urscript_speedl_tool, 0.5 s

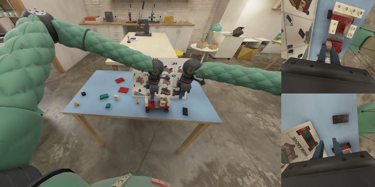R 269 450 457, 0 100 0, -19 0 -98, 29. L 77 449 447, 0 100 0, 1 0 -100, 14. Base. Head 6 43. Camera 541, 0 69 73, 100 0 0

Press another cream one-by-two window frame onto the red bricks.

speedl(in_tool([0.000, -0.002, 0.002, 0.00, 0.00, 0.00]), a=5) # right
rq_move(187) # right
speedl(in_tool([-0.001, -0.003, -0.020, 0.00, 0.00, 0.00]), a=5) # left
rq_move(254) # left
set_base([0.000, 0.000, 0.000])
set_head([0.00, 0.00])
